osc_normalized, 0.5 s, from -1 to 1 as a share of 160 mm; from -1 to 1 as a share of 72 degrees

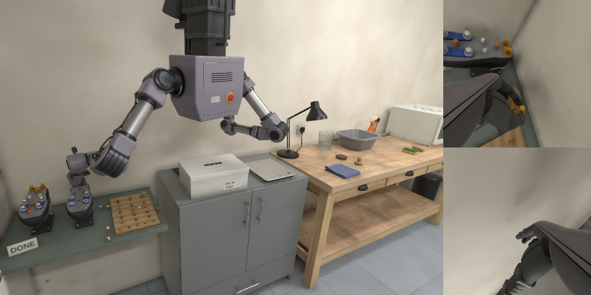R 237 -423 567, 2 -73 68, 82 40 41, 96, tips 15 -12 123, 26 105 124, 5 106 125, -16 106 122, -40 102 103. L 433 423 230, 51 -73 -46, -47 -68 56, 5, tips 14 -33 124, 22 -61 126, 5 -44 66, -12 -42 59, -28 -39 53. Base. Camera -842 777 813, 65 -68 -34, -71 -70 3

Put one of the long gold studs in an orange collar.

[0.000, 0.000, 0.000, 0.000, 0.000, 0.000, -1.00, 0.000, 0.000, 0.000, 0.000, 0.000, 0.000, 0.000, 0.000, 0.000, 0.000, 0.000, 0.000, 0.000, 0.000, 0.000, 0.179, 0.276, -0.154, 0.304, -0.064, -0.092, 1.00, 0.011, 0.005, 0.004, 0.000, 0.010, -0.001, 0.000, 0.000, 0.000, 0.000, 0.000, 0.000, 0.000, 0.000, 0.000, 0.000, 0.000, 0.000]
